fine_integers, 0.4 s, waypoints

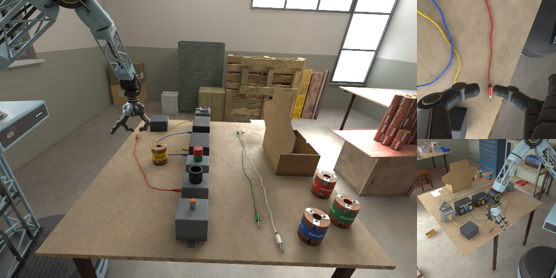R 561 267 853, -1 0 -100, -100 6 1, 25, tips 0 -25 158, 30 124 157, 0 23 160, -30 125 157. Base. Camera 697 -836 1360, 23 86 -46, 97 -24 4
56086,26723,85257,21522,-22811,-73,2455,0,-2518,15753,3034,12421,15702,0,2267,15977,-3035,12476,15651,0,0,0

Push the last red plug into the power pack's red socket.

54909,30589,81302,22863,-21502,145,2443,0,-2538,15789,3034,12449,15677,0,2314,15996,-3034,12416,15689,4,0,4
